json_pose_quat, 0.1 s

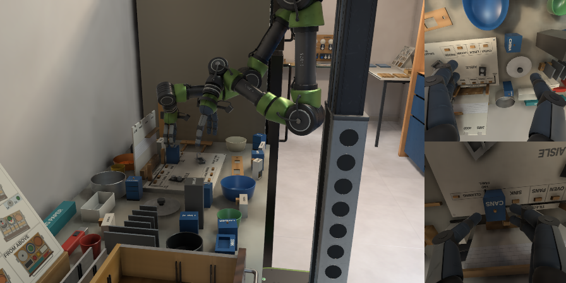R 577 -89 115, 1 2 -100, -1 100 2, 49, tips 0 -33 145, 12 33 146, -12 33 146. L 377 175 233, 12 0 -99, 17 98 2, 126, tips 0 72 145, 12 -71 146, -12 -71 146. Base. Camera 145 1412 640, 16 -93 -32, -99 -16 0
{"right": {"position": [0.577, -0.089, 0.115], "rotation": [0.006, -0.003, 1.000, 0.011], "gripper": 0.049, "thumb": [0.000, -0.033, 0.145], "index": [0.012, 0.033, 0.146], "middle": [-0.012, 0.033, 0.146]}, "left": {"position": [0.377, 0.175, 0.233], "rotation": [0.060, 0.087, 0.994, 0.004], "gripper": 0.126, "thumb": [0.000, 0.072, 0.145], "index": [0.012, -0.071, 0.146], "middle": [-0.012, -0.071, 0.146]}, "base": [0.000, 0.000, 0.000]}

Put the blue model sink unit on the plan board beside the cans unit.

{"right": {"position": [0.577, -0.089, 0.136], "rotation": [0.005, -0.002, 1.000, 0.011]}, "left": {"thumb": [0.000, 0.071, 0.146]}}
